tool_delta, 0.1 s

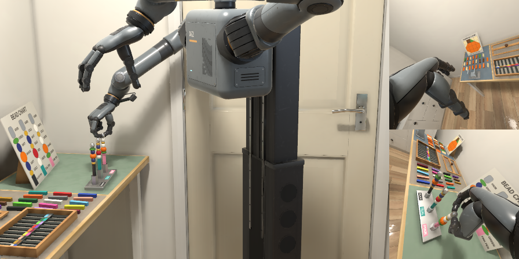R -367 488 1933, -2 100 -4, -75 -5 -66, 3, tips 16 32 107, 25 58 108, 6 45 64, -13 41 58. L -191 168 1156, -6 100 -1, 92 6 38, 96, tips 17 13 122, 29 -106 123, 6 -107 125, -18 -107 121. Base. Camera 639, -1 23 97, 100 2 0

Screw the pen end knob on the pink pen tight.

R501500500499499514497t502505498i499496498m500500499r500501499 L500499500 B500500500
